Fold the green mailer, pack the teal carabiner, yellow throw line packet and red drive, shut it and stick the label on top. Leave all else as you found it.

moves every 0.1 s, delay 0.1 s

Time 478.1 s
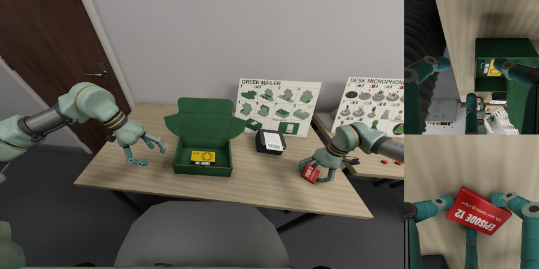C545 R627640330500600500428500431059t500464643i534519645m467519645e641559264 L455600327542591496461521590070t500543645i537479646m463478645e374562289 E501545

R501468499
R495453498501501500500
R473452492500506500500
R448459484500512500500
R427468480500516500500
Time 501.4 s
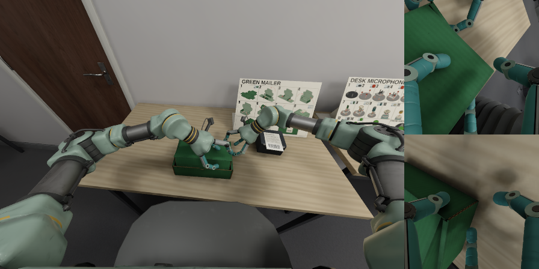C545 R539632362446584504579552467070t500457646i537521645m463522646e613565304 L520611331569573496572431491072t500543646i541482645m464475645e411581314 E501545

R526471507 L506508508486502525500i495495500m502502500
R527465499 L506515511503502523500m503503500
R525461494 L505518509517502520500i496493501m504504500
R523459490 L504517507524501517500i499492501
R521458490 L502513503520501512500i500492501m506503499
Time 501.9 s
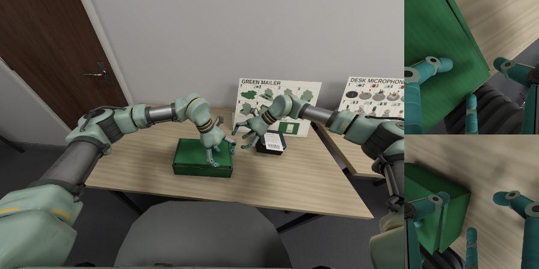C545 R549620364446584504578553467070t500457646i537521645m463522646e616560302 L522615334542590488590457496070t500543646i534481645m460477646e427566323 E501545

R520459489e514477488 L500509501i501493501
R515469491 L499505500506500503500i502495501m507502499
R509481494 Li502496501
L499502500501500500500i503496501m507501499
hold
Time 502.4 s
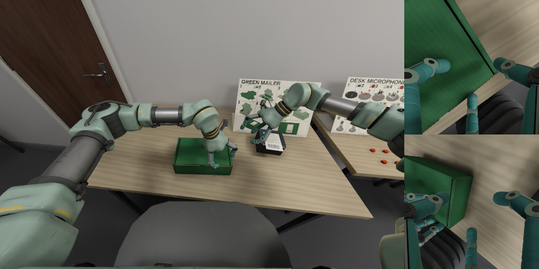C545 R556608361446584504579553467070t500457646i537521645m463522646e622552297 L522618336534594502594466490070t500543646i535477645m462479645e432562325 E501545

Li503497501
Li504497501m507500500
Li504498501
Lm505499500
R501496496500500493500 L500499500i504498501
R505491489498500477500 L500493500i504499501
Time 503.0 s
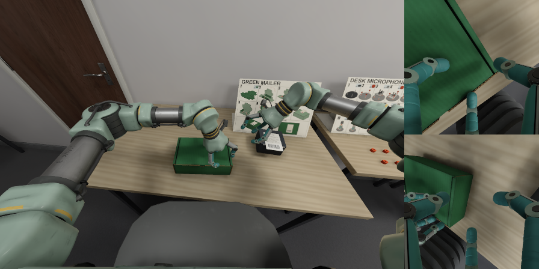C545 R556608361446584504579552467070t500457646i537521645m463522646e622552296 L522619336534594502594466490069t500543646i536477646m464480645e432562325 E501545

R510486482497500462500t500505494i494497492m506497492 L500483500m503498500
R513483475496500453500t500510491i490494487m510494487 L499468499
R515484475497500456500t500511488i490495489m510494488 L498461498i499502499m498500500
R511488481498500469500t500510492i491495494m509494493 L499468497m496500500
Ri492496498m508495498 Li498502499
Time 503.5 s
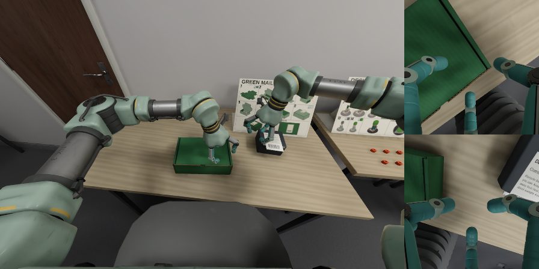C545 R562604353491600500594509466047t500468635i527516634m473516634e615537300 L522610336535594502593466490070t500543646i539477646m466478645e432557325 E501545

Ri495497500m505497500
Rt500503500i497498500m503498500
Rt500500501i499499499
R499498499t500503498i493496496m507496496
Rt500501499i499499499m501499499
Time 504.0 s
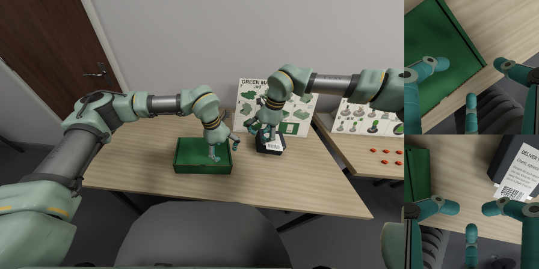C545 R563603352500600500594500466033t500473633i520512632m480512633e612532302 L522607335534594502593466490070t500543646i538478645m464478645e432554325 E501545

Rt500505498i495497498m505497498 L498499499
Rt500501501i503502502m497502502 L497499499
Rt500502501 L496499499
Rt500500501i503502502
hold
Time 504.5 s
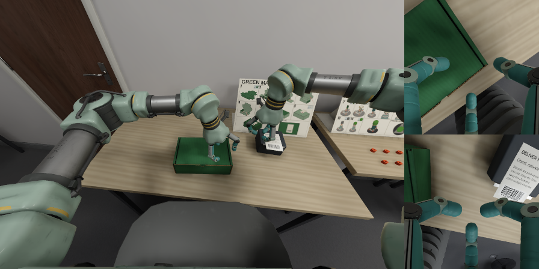C545 R563603352500600500594500466029t500477633i519511632m481511632e612532302 L521607335534594502593466490070t500543646i538478645m464478645e432554325 E501545

hold
hold
B497500499
B486499498
B471499495
B462499494
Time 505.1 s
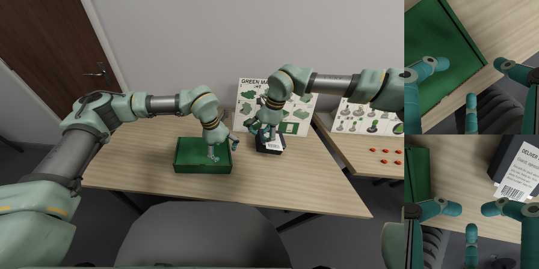C545 R563604351500600499594500466030t500477633i520511633m480511633e612532300 L521608335535594501593466490070t500543646i538478645m464478645e431554323 E501545

B464499493
B476499496
hold
hold
hold
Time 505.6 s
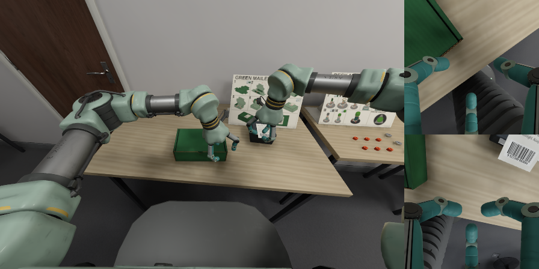C544 R563602354500600501594500466030t500477633i520511633m480511633e611533307 L521606337534594503593466489070t500543646i538478645m463478645e431555329 E501545

hold
hold
hold
hold
L499499500
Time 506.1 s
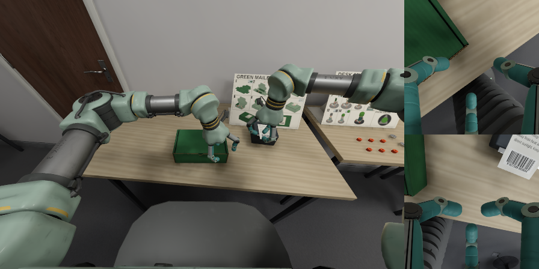C545 R563603351500600500594500466030t500477633i520511633m480511633e612532302 L521607335535594502593466490070t500543646i538478645m463478645e431554325 E501545

hold
hold
hold
hold
hold
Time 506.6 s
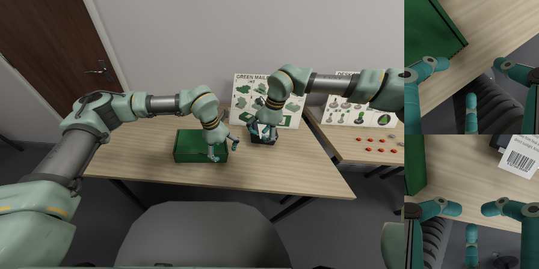C545 R563603352500600500594500466030t500477633i520511633m480511633e612532302 L521607335535594502593466490070t500543646i538478645m463478645e431554325 E501545

hold
Re501514503
Re502523504
Re504532504
R499499499e503534504
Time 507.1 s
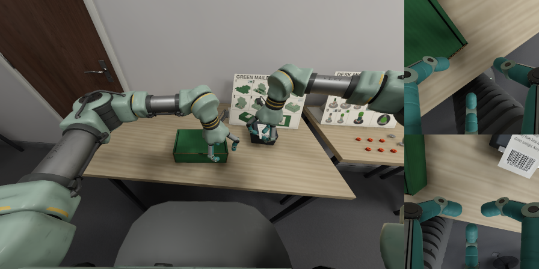C545 R563603352500600500594500466030t500477633i520511633m480511633e613535302 L521607335535594502593466490070t500543646i538478645m463478645e431554325 E501545

Re502535504
Re500533504
hold
Re497532505
Re495533505 Le501502499
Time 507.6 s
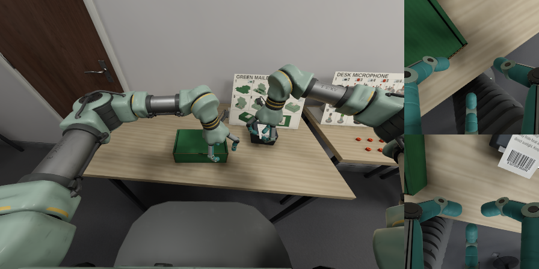C545 R563603352500600500594500466030t500477633i520511633m480511633e614547303 L521607335534594502593466490070t500543646i538478645m463478645e431554325 E501545

Re495537504
Re493533504
Re492530504
R507501498506499503500e504534492
R522504497518498509500
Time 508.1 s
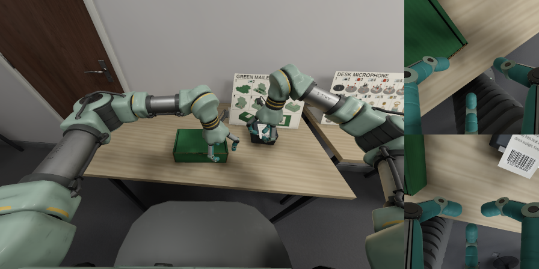C545 R563603352500600500594500466030t500477633i520511633m480512633e613560304 L521607335534594502593466490070t500543646i538478645m463478645e431555325 E501545

R540508496528497514500
R555508497534498516500
R561507497534498516500
R557506498531498514500
R550505498528498512500
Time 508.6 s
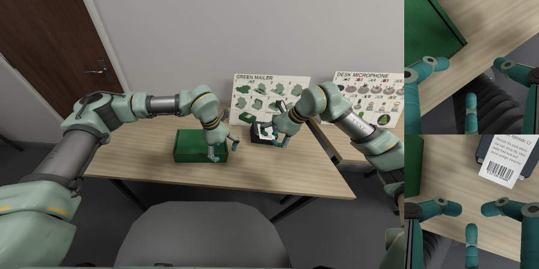C545 R577606352483593531593526473030t500477633i520511633m480512633e628576283 L521607335534594502593466490070t500543646i538478645m463478645e431555325 E501545

R544505498526498511500e525512427
R540505498526498510500
R531505496526499510500
R520505493526499510500
R511504491526499511500e499523449
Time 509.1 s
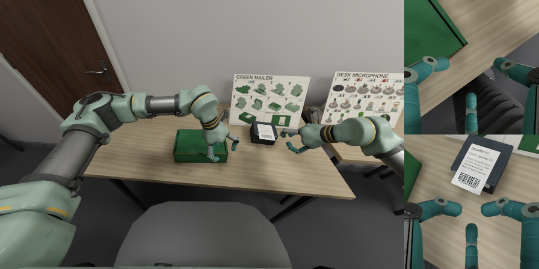C545 R595609353468572561587547489030t500477633i520511633m480512633e640581253 L521607335535594502593466490070t500543646i538478645m463478645e431555325 E501545

R507504490526499511500e490538453
R498504488526499511500
R485504486526500510500
R480503486521500508500
R483501490
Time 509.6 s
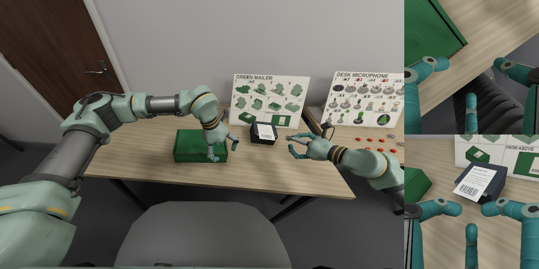C545 R596610350458542581579560510030t500477633i520511633m480512633e636594234 L521607336535594502593466490070t500543646i538478645m463478645e431555325 E501545

hold
hold
R499499499501500500500
hold
R499498499
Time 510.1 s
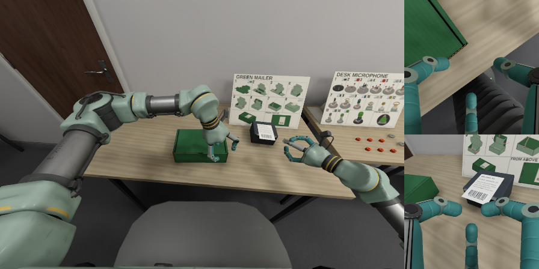C545 R592610348457530585577562517030t500477633i520511633m480512633e632602229 L521607336535594502593466490070t500543646i538478645m463478645e431555325 E501545

R498501501
R494514508
R491528517
R487537527
R483536534
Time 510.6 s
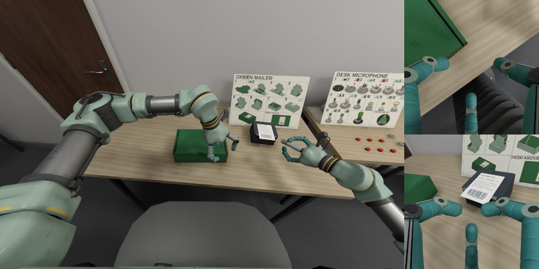C545 R591614350457530585577562517030t500477633i520511633m480512633e630604231 L521607336534594502593466490070t500543646i538478645m463478645e431555326 E501545

R480525539
R478513540
R480503535
R483500528t500506500i496497500m504498500
R489499516
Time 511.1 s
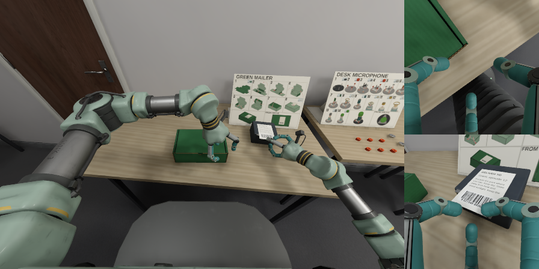C545 R584624365457530585577562517030t500477633i520511633m480512633e623613245 L521607336534594502593466490070t500543646i538478645m463478645e431555325 E501545

R494500507t500505500i496497500m504497500
Rt500504500i495498500m504497500
Rt500503500i495498500m504497500
Rt500504500i495498500m505498500 L499499499
Rt500504500i495497500m505498500
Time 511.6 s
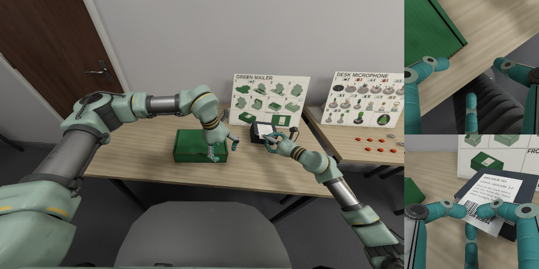C545 R582624369457530585577562517016t500484633i514508633m486508633e620614250 L521607335534594502593466490070t500543646i538478645m463478645e431555325 E501545

R499499499t500504500i495497500m505498500
Rt500505500i495497499m505497500
Rt500505500i494498499m505497500
Rt500505500i493498499m501500499
R499496500t500501499i497501498m503498498
